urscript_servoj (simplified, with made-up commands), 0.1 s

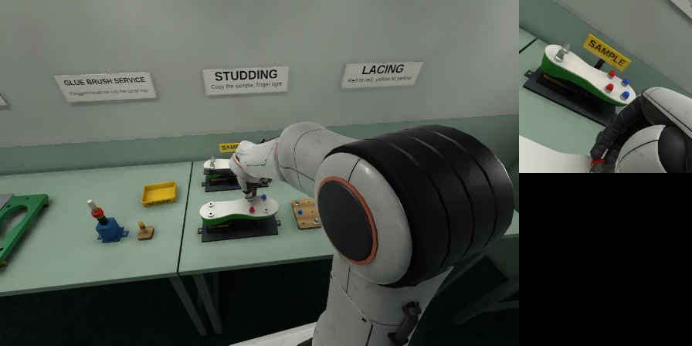R joints -8 3 125 -49 27 54, 594 41 144, 0 0 -100, 95 -30 0, 4, tips 22 54 177, 34 79 178, 9 80 179, -14 60 80, -31 59 72. Torso joints 538. Base. Camera 22 138 761, 73 -17 -67, -22 -97 0
servoj([-0.1483, 0.0532, 2.1852, -0.8471, 0.4651, 0.9407])
rq_move(248)
set_thumb([0.022, 0.054, 0.177])
set_index([0.034, 0.079, 0.178])
set_middle([0.009, 0.080, 0.179])
set_ring([-0.014, 0.060, 0.080])
set_little([-0.031, 0.059, 0.072])
set_torso([0.538])
set_base([0.000, 0.000, 0.0000])

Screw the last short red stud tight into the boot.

servoj([-0.2282, 0.0974, 2.1339, -1.0383, 0.7046, 1.2669])
rq_move(255)
set_thumb([0.022, 0.064, 0.174])
set_index([0.033, 0.075, 0.176])
set_middle([0.008, 0.071, 0.175])
set_ring([-0.015, 0.061, 0.079])
set_little([-0.030, 0.059, 0.072])
set_base([0.000, 0.000, -0.0001])
